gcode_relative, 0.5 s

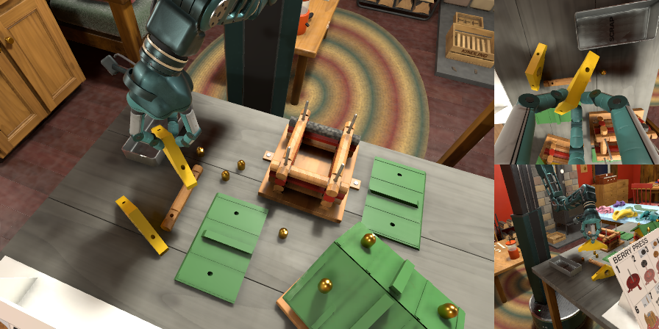R 454 -237 162, -1 -3 -100, -45 89 -2, 18, tips 0 -24 152, 12 7 149, -12 7 149. Base. Camera 818 -150 590, -56 8 -82, 10 99 2

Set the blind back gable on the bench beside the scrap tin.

G91 G1 X-21.9 Y-126.3 Z-56.8 A-1.4 B-1.5 C-18.4 S3.6
M100 (index) 1.0 0.0 0.9
M100 (middle) -1.1 0.0 0.8
